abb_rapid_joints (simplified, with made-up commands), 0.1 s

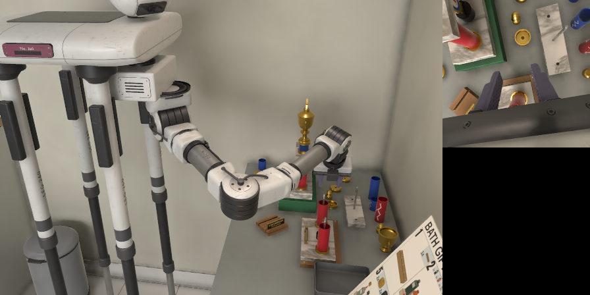R joints 51 77 -86 107 -86 76 -37, 723 119 150, 0 45 -90, 100 1 0, 45. Torso joints 667. Base. Camera 625 -1096 856, -19 88 -44, 98 20 -3
MoveAbsJ [51.2,76.8,-85.7,107.0,-86.0,76.3,-36.8], v10, fine, tool0;
g_MoveTo 44.6;
Set_torso [666.9];
Set_base [0.0,0.0,0.0];

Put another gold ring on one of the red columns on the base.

MoveAbsJ [44.5,76.1,-86.4,103.4,-88.0,73.4,-34.2], v300, fine, tool0;
Set_base [-0.2,-0.1,0.0];
